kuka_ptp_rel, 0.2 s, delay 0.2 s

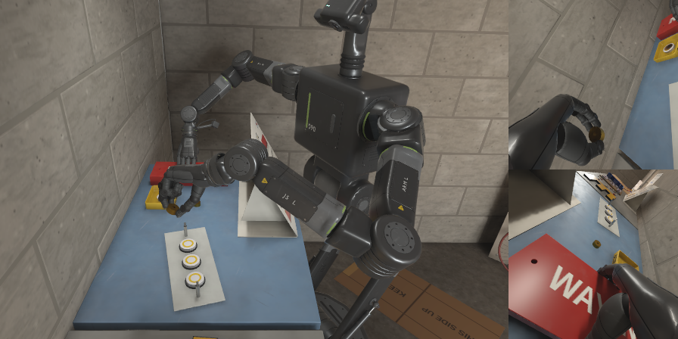R joints 87 89 -123 91 136 -45 -93, 310 -462 32, 0 -1 -100, 45 89 0, 96, tips 15 -20 119, 21 113 120, 4 111 123, -13 111 120, -28 102 103. L joints 62 41 -50 106 65 -57 -13, 540 97 283, 44 -10 -89, -43 85 -31, 18, tips 14 -29 124, 23 -61 125, 6 -63 124, -10 -43 56, -22 -42 51. Torso joints 387. Base. Camera 707 760 750, -42 -77 -49, -88 47 3

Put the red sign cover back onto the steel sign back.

R: SET_thumb({thumb_x 0.1, thumb_y 1.9, thumb_z 0.5})
R: SET_index({index_x -0.7, index_y -1.0, index_z -0.1})
L: GRIP(2.9)
L: SET_thumb({thumb_x 0.5, thumb_y -1.8, thumb_z -1.2})
